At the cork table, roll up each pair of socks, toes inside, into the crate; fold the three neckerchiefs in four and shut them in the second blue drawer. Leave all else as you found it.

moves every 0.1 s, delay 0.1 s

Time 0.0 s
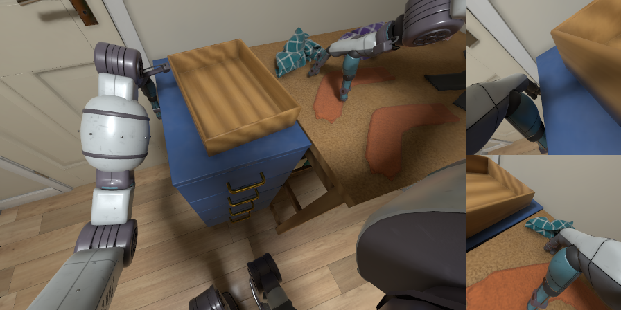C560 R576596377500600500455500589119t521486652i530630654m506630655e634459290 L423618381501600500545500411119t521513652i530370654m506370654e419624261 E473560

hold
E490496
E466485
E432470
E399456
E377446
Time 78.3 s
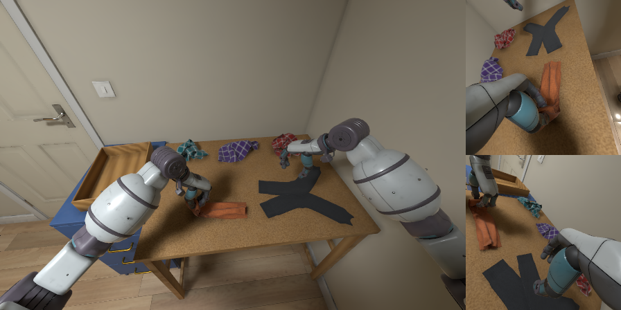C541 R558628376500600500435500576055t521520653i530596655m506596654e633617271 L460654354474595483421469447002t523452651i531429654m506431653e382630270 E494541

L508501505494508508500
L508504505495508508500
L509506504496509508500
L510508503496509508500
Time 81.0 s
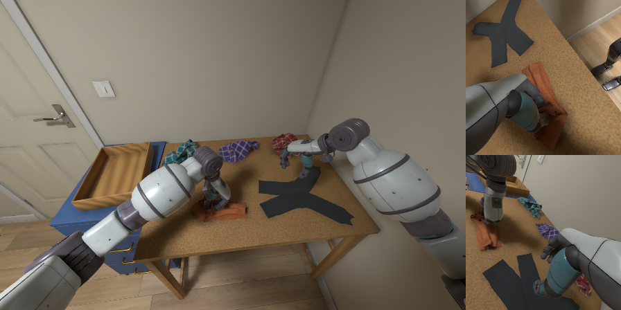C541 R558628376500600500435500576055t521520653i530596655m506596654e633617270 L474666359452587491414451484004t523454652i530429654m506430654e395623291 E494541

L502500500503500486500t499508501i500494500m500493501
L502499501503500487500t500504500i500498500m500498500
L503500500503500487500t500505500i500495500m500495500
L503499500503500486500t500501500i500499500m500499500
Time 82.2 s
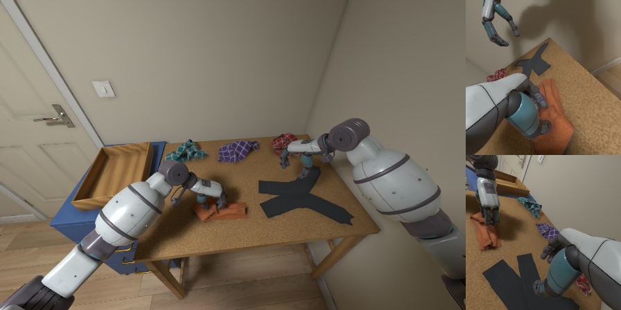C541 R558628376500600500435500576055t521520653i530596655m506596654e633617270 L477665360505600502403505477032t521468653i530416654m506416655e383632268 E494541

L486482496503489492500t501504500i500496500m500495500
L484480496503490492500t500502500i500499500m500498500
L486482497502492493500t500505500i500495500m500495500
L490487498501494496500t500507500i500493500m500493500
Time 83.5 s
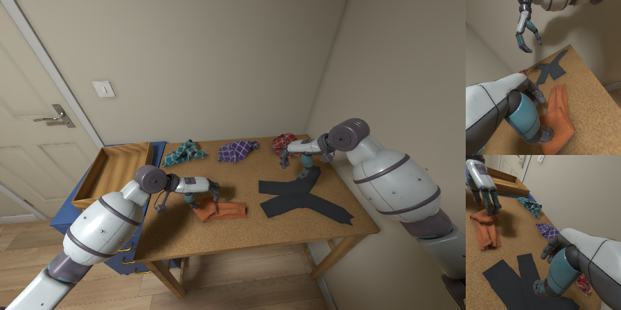C541 R558628376500600500435500576055t521520653i530596655m506596654e633617270 L470655358519598509411521459062t521483653i530401654m506401655e375633254 E494541

L487503495503490496500i500501500
L485504495504488495500
L486506495504487494500t500496500i500503500m500501500
L489507496504487494500t500498500i500502500m500502500
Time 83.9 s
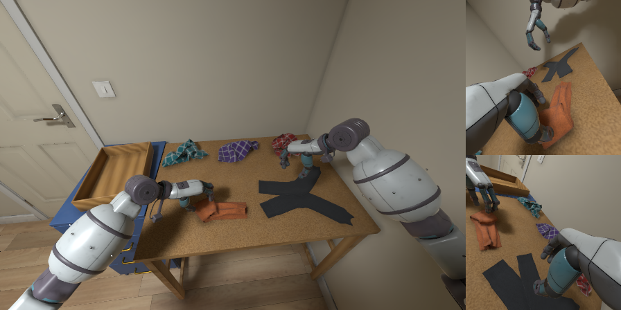C541 R558628376500600500435500576055t521520653i530596655m506596654e633617270 L464656357523596516420528448060t521482653i530402654m506402655e373634245 E494541

L492508496504487495500t500497500
L495511496505489495500t500501500m500501500
L497517497505493495500t500500501
L497522498505497495500
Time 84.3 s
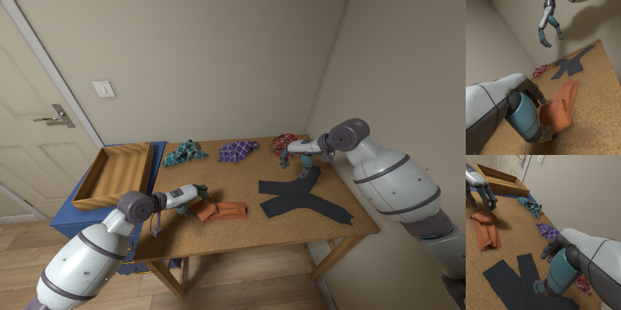C541 R558628376500600500435500576055t521520653i530596655m506596654e633617270 L462659356527593525432537437056t521480653i530404654m506403655e373638231 E494541

L498521499504500496500e505505484
L499516499503500497500t500499500e504504489
L500508500
hold
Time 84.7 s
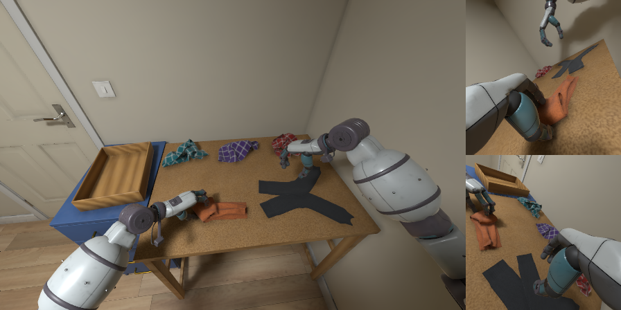C541 R558628376500600500435500576055t521520653i530596655m506596654e633617270 L461666356532590530435544438056t521480654i530404654m506403655e376640224 E494541

L501502500
Lt501501499
Lt500498500i500502500m500503500
L502503501i500501500m500501500
L503504502t501493500i500504500m500502500
L504505502500501500500t501484498i500509499m500504499
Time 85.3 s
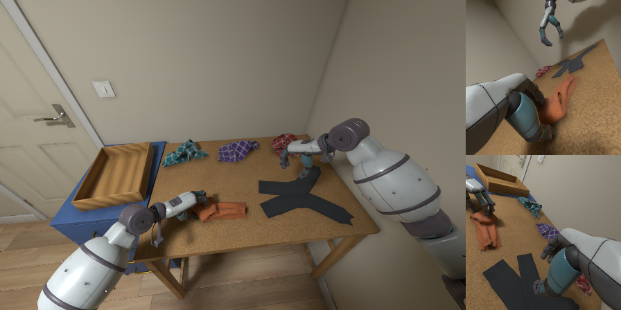C541 R558628376500600500435500576055t521520653i530596655m506596654e633617271 L461667356531590530435543438053t521479653i530405654m506405655e375640224 E494541

L504505502t501484498i500510499m500505499
L504504503t502479495i500514497m500509498
L503502502t502481495i500514497m500510498
L502502501t501484495i500512497m500509498
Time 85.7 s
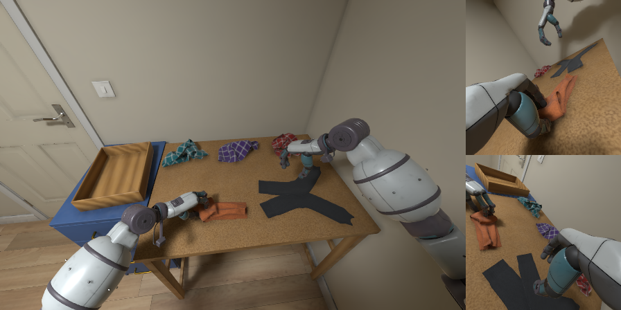C541 R558628376500600500435500576055t521520653i530596655m506596654e633617270 L462668356532590529434543438028t522462651i530415653m506410653e376641225 E494541

L501502501i500508498m500507499
L501502502t500493498i500507499m500506500
L502501502t501492498i500508499m500505500
L502501502i500509499m500505500
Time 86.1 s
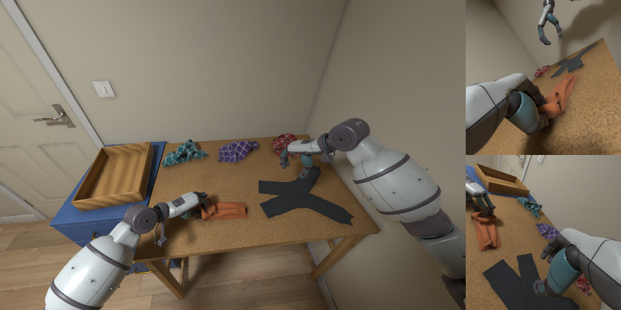C541 R558628376500600500435500576055t521520653i530596655m506596654e633617271 L463669357532590530434543439008t523450648i530423652m506420652e377641226 E494541

L502501502t501490497i499510498m500505499
Lt501489497i499511497m500505499
L501502501t501488497i499511497m500505499
L501502501t501487496i500512496m500505499
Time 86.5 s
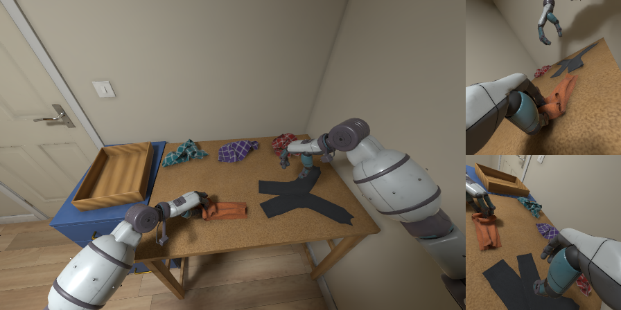C541 R558628376500600500435500576055t521520653i530596655m506596654e633617271 L464669358532590530434544439006t523451649i529425653m506424652e378642226 E494541

L502502502t501486495i500513496m500505499
Lm501506499
Li500514496
Lt501485495
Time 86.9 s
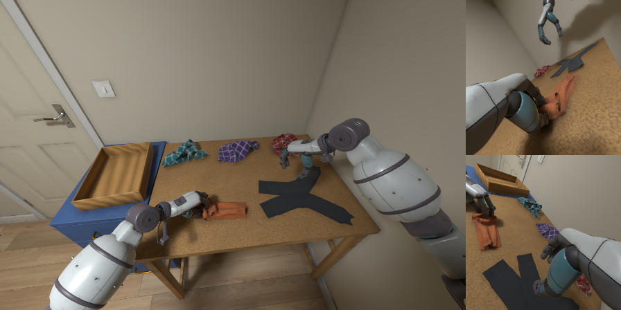C541 R558628376500600500435500576055t521520653i530596655m506596654e633617271 L464669358532590530434544439005t523450650i530425653m506425653e378642227 E494541

Lm500505498
Lt501484494i499514495
Lt501483494i499515495m500506498
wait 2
Li500516495m500507498
Lm500507497
Lt501482493
Li500516494
L501499501498501502500
L502495501496503505500
L504490502493505508500
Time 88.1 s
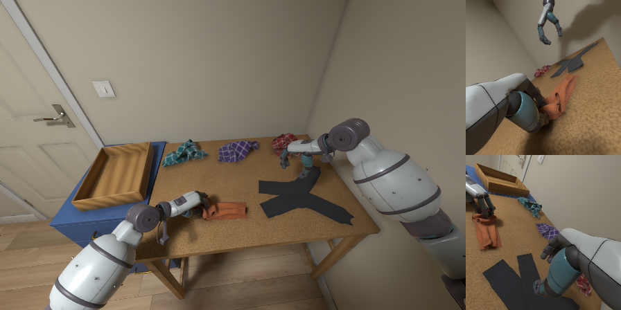C541 R558628376500600500435500576055t521520653i530596655m506596654e633617271 L464669358531590529434543439004t523451651i530425654m506427654e378642227 E494541

L506488503491506510500
L506486504490506512500
L507488503490506512500
L507489503491508512500
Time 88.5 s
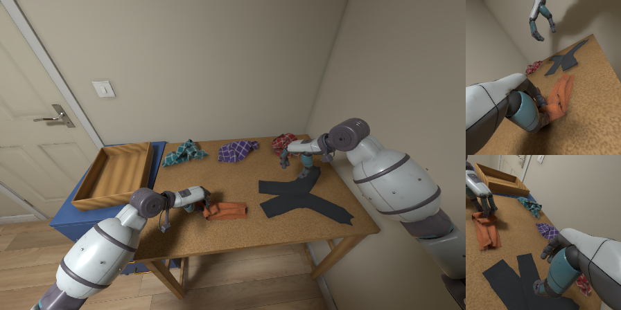C541 R558628376500600500435500576055t521520653i530596655m506596654e633617270 L466665358520596517424526440004t524451651i530426654m506427653e377639239 E494541

L509492502492509512500
L510492502493510512500
L512493501494511511500
L513494501494511511500
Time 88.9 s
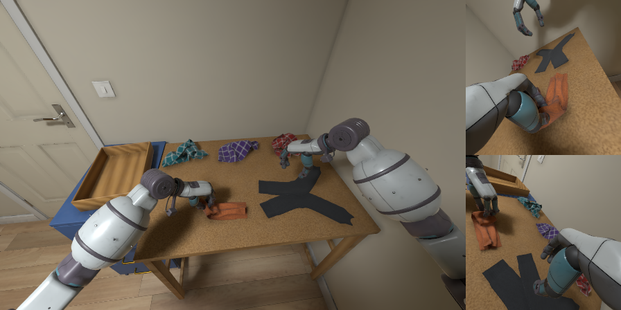C541 R558628376500600500435500576055t521520653i530596655m506596654e633617271 L469662359505600505415506448004t524451651i530426654m506428653e378635256 E494541

L514495500494511512500
L515495500494511512500
L516496500494511511500
L516498500494511511500
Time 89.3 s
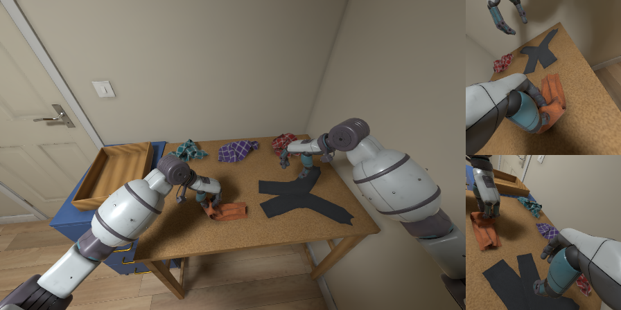C541 R558628376500600500435500576055t521520653i530596655m506596654e633617271 L473659358488599498408488462004t524452651i530426654m506428653e383630270 E494541

L516500500495511512500
L516501499496510513500
L516503499497510513500
L517505499498510513500
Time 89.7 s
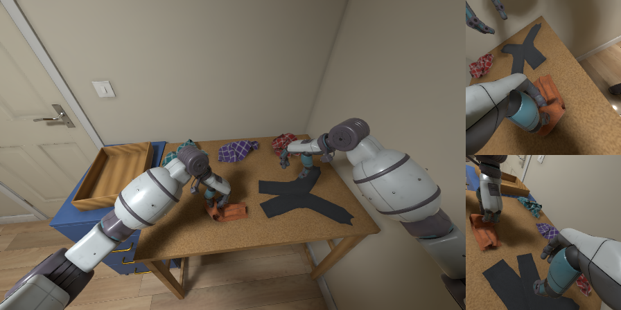C541 R558628376500600500435500576055t521520653i530596655m506596654e633617270 L479659358471596494407470478004t524452651i530426654m506428653e391627283 E494541

L518507498498510513500
L519510497498510514500
L519511498498510513500
L516510499498509511500
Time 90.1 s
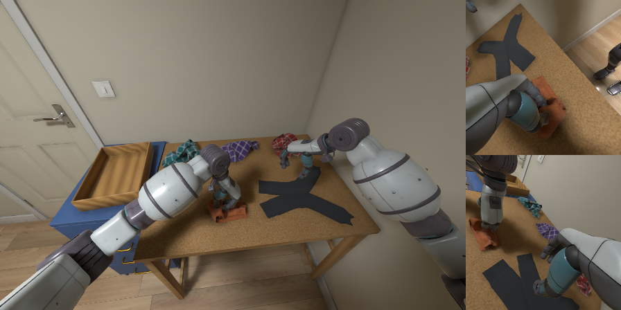C541 R558628376500600500435500576055t521520653i530596655m506596654e633617271 L485662357453588497412453491004t524452651i530426654m506429653e401624293 E494541

L512508498499506508500
L507505499499503505500
L503502499
L500500500500501500500
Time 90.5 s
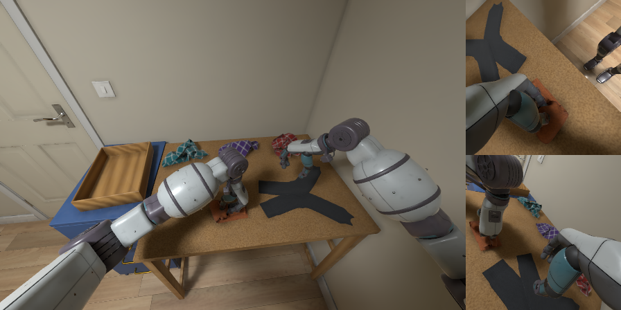C541 R558628376500600500435500576055t521520653i530596655m506596654e633617270 L490665357442581500419442500004t524452651i530426654m506429653e409622299 E494541

hold
hold
hold
hold
L501500500500500497500
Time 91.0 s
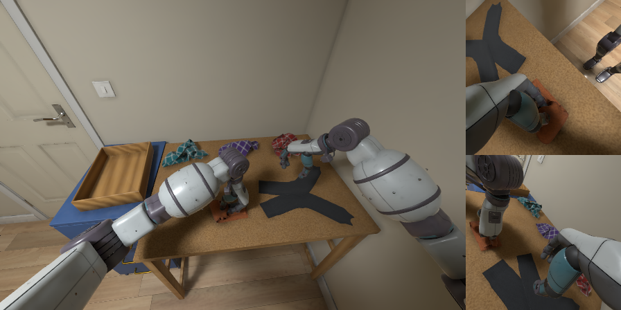C541 R558628376500600500435500576055t521520653i530596655m506596654e633617270 L490665357442581501419442501004t524452651i530426654m506429653e409622299 E494541

L502500500500500494500t500483494i499514495m500504499
L504500499500500490500t499488496i499511497m500502500
L505500499500500488500t499490497i499509497
L505499499500500487500t498494498i500507498m501500500
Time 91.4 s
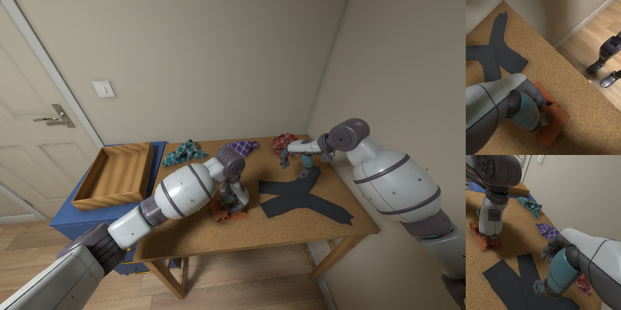C541 R558628376500600500435500576055t521520653i530596655m506596654e633617270 L492665356450587501413450501004t524452652i530426654m505428653e407623297 E494541

L503499500500500487500t498501500i500502499m500498500
L503500500500500487500t498510501i500496500m500493501
L503500500500500487500t498507501i500499500m500497500
L503500500500500487500t498510501i500495500m500495500
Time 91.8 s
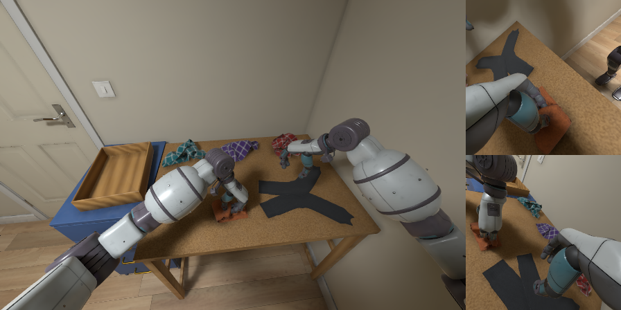C541 R558628376500600500435500576055t521520653i530596655m506596654e633617270 L494665356467594500406467501013t522457652i530424654m506424654e403626291 E494541

L503499500500500487500i500498500m500499500
L503500500500500487500t499509500i500495500m500495500
L502500500500500487500t499505500i500498500m500498500
L501501500500500487500t500507500i500495500m500495500
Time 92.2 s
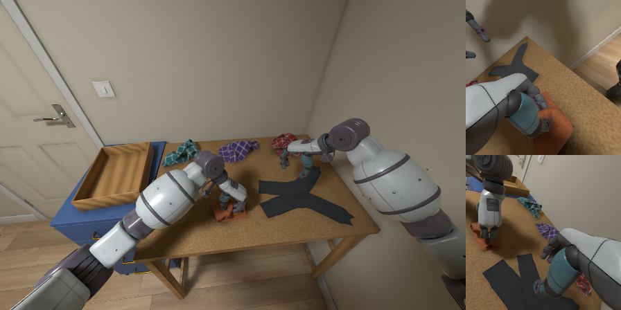C541 R558628376500600500435500576055t521520653i530596655m506596654e633617270 L496665356485599500401485501026t521467653i530420654m506420654e400630286 E494541

L500500500500499487500i500497500m500498500
L498499500500498488500t501507500i500494500m500495500
L496497500501496489500t501504500i500497500m500497500
L493493499501494490500t501506500i500495500m500494500
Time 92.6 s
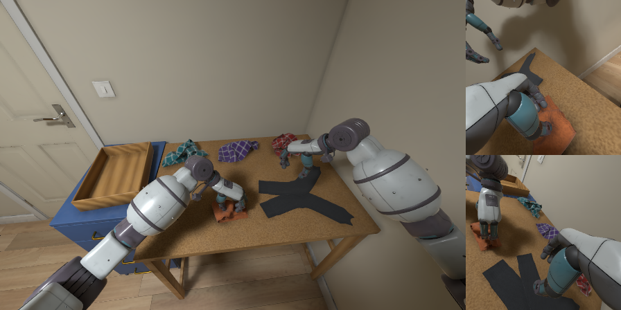C541 R558628376500600500435500576055t521520653i530596655m506596654e633617270 L497664356502600500400502499037t521473653i530415654m506416654e397633279 E494541

L490487499501492491500m500497500
L486480500501492492500t500507500i500494500m500494500
L484478500501492492500t500502500i500497500m500497500
L486481500500494494500t500502500i500495500m500494500
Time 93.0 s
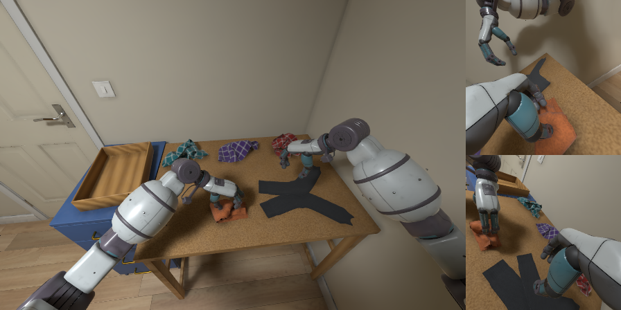C541 R558628376500600500435500576055t521520653i530596655m506596654e633617270 L493658357514599503402514489048t521479653i530410654m506410654e392636271 E494541

L490487499500495495500t500503500i500493500m500493500
L495493500t500504500i500492500m500492500
L498498500
hold
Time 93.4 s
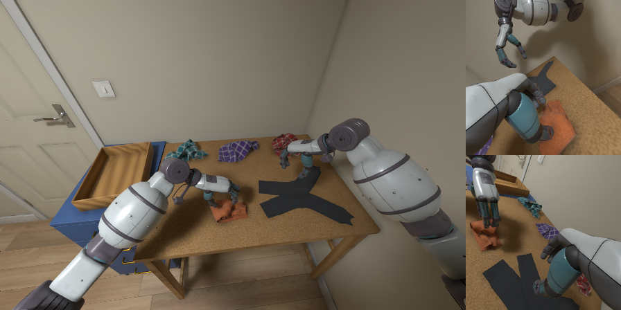C541 R558628376500600500435500576055t521520653i530596655m506596654e633617270 L489653356520598504404520483059t521482653i530402654m506402654e388636267 E494541

hold
hold
hold
hold
hold
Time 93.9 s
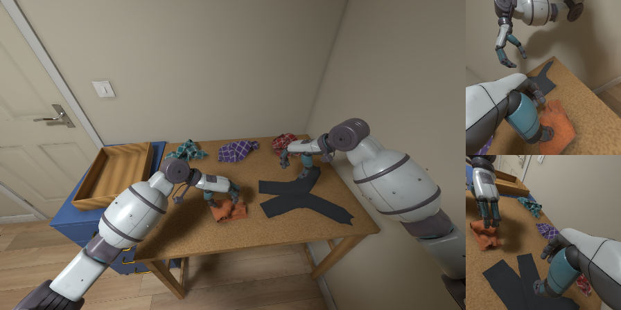C541 R558628376500600500435500576055t521520653i530596655m506596654e633617270 L489653356520598504403520483062t521483653i530401654m506401654e388636267 E494541

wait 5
L495500500501498498500
L490501499501495497500m500501500
L485504499501492495500
L484506499502490494500i500501500
L484509498502489493500t500499500
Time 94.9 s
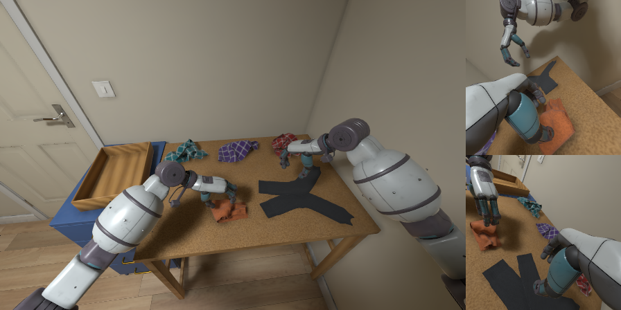C541 R558628376500600500435500576055t521520653i530596655m506596654e633617270 L486653356523597506406524477062t521483653i530401654m506401654e386637262 E494541

L487511498502490493500
L491513498503491493500
L494514499503492493500e504512471
L496517499503495494500
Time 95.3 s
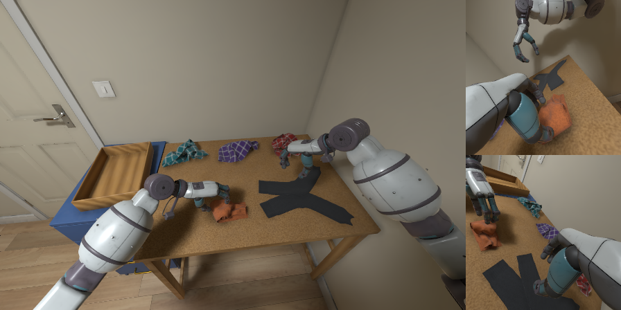C541 R558628376500600500435500576055t521520653i530596655m506596654e633617270 L481657356531594513413534465060t521482653i530402654m506401654e383640250 E494541

L497520499503498495500
L499519499502500496500
L499515499501500497500
L500508500501500498500
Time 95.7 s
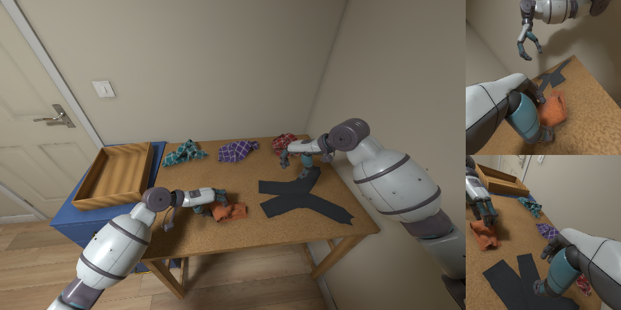C541 R558628376500600500435500576055t521520653i530596655m506596654e633617270 L480665356538591517417542463060t521482653i530402654m506402654e385644241 E494541

hold
hold
hold
hold
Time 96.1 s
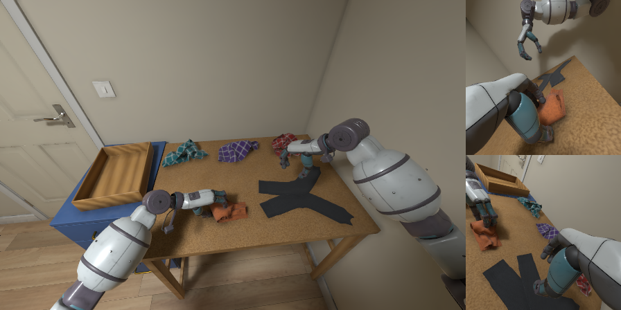C541 R558628376500600500435500576055t521520653i530596655m506596654e633617271 L480666356539590518418543463060t521482653i530402654m506402654e385644240 E494541

Lt500501500
Lt500497500i500503500m500503500
L502503501t500498500i500502500m500501500
L503504502t501491500i500506500m500503500
L504505502t501482498i500511499m500505499
L505505502t501482498i500511499m500506499
L504503502t501477495i500516497m500510498
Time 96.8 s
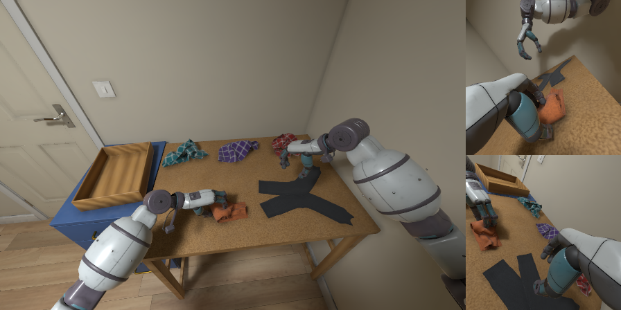C541 R558628376500600500435500576055t521520653i530596655m506596654e633617271 L480667356539590518418543463047t522474653i530408654m506405654e386645241 E494541

L502501502t501482495i500514497m500510498
L502502501t501486496i500512497m500509499
L502503501t501491498i500509499m500507500
L503503501t501492499i499509499m500506500
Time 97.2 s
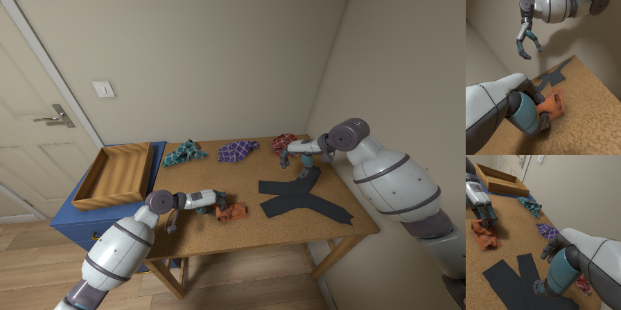C541 R558628376500600500435500576055t521520653i530596655m506596654e633617271 L482668357540590518418544463013t523453648i530422652m506416652e387645241 E494541

Lt501492498i499509498m500506499
L503502501t501490497i499511497m501506499
Lt501489497i500511497m501506499
L503503501i500511497
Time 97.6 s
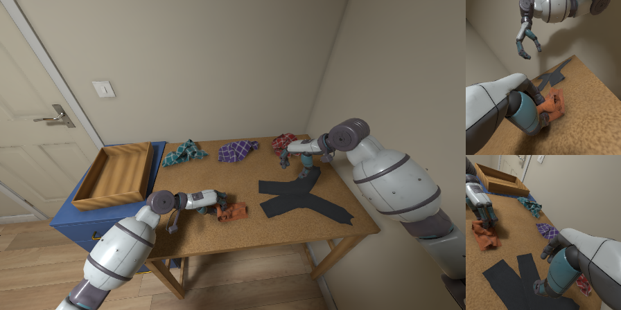C541 R558628376500600500435500576055t521520653i530596655m506596654e633617271 L482669357540590518418544463008t523452649i529424653m506422652e388645241 E494541

L503503501t501488496i500512497m500505499
L503503501t501487496m500505499
L503503501i500513496m500505499
Lt501486496i500513496m500505499
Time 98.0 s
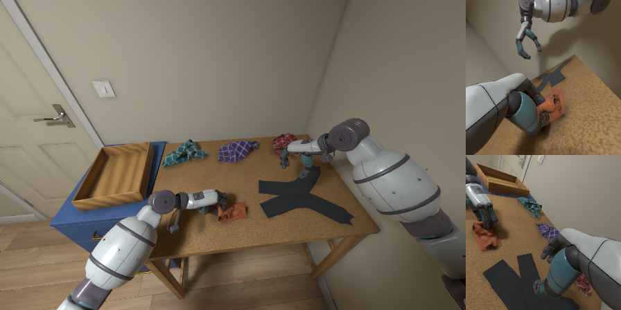C541 R558628376500600500435500576055t521520653i530596655m506596654e633617271 L483669358540590518418544463007t523451650i529424653m506424653e389646242 E494541

Lt501485495i500514496m500506499
Lm500506498
Li500515495m500506498
Lt501484494m500506498
hold
Li499515495
hold
Lm501506498
Li500516495
Lt501483494
hold
Lm500507497
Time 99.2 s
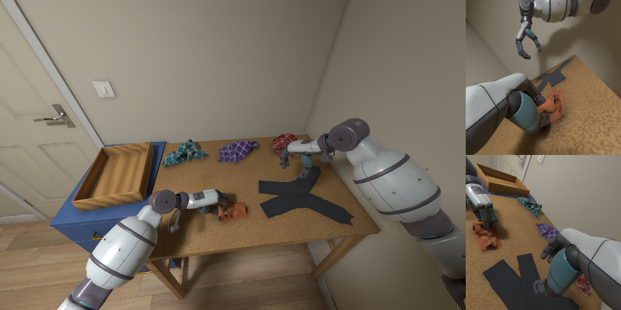C541 R558628376500600500435500576055t521520653i530596655m506596654e633617271 L484669358540590518418544463006t524452651i530425654m506426654e389646242 E494541

Lt500482493i499516494
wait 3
L501503500
L502500500498501503500
L503496501496502507500
L505491502495504511500
L507489502495504514500
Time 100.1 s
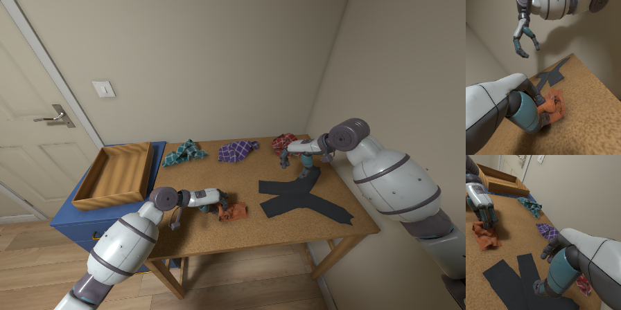C541 R558628376500600500435500576055t521520653i530596655m506596654e633617271 L484667358535593515415538463006t523452651i530425654m506426653e388645245 E494541

L508488501494504515500
L509489501494504514500
L509489501494505514500
L511491501495506514500
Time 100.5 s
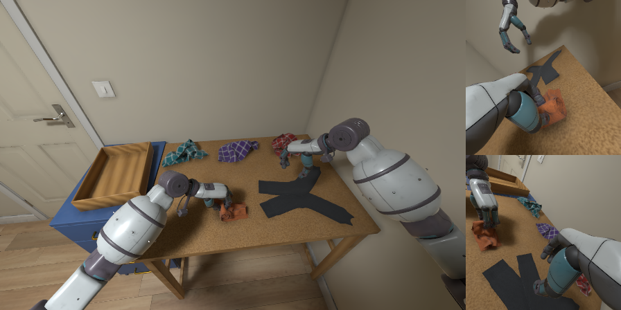C541 R558628376500600500435500576055t521520653i530596655m506596654e633617271 L486663358516599506407517466006t523452651i530426654m506427653e388640258 E494541

L513492502496506515500
L515493502496506515500
L517494502496506514500
L518495502496506514500
